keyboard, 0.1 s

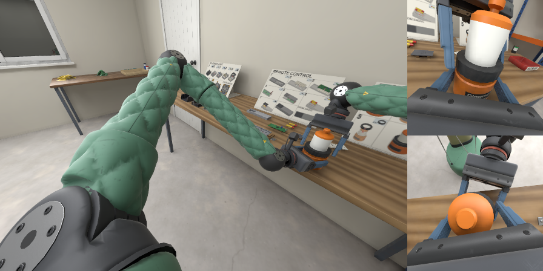R 443 344 444, -32 89 -32, -72 0 70, 94. L 438 384 442, 95 16 27, 27 0 -96, 83. Base. Camera 426, 0 54 84, 100 1 0

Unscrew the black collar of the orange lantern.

R> r1 s1 e12 L> x10
